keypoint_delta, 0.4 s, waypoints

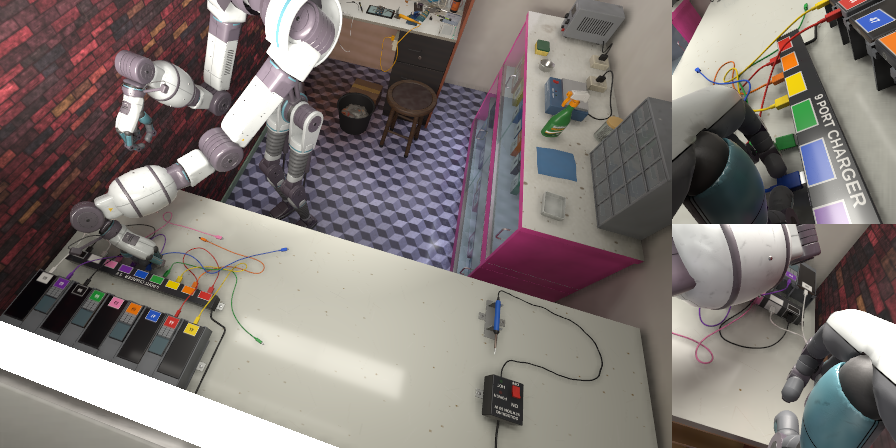R -630 903 831, 0 100 0, -46 0 -89, 2, tips 24 42 133, 27 75 135, 9 54 93. L -581 1087 449, 0 100 -10, -99 1 14, 2, tips 24 -43 133, 27 -74 135, 9 -56 78. Base. Camera 1102, 4 86 50, 100 -5 0

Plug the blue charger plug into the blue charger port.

R500500500497501496501500504t500499500i500499499m499500500 L500501499505500498496500499t503487494i502513493m500501501 B500500500
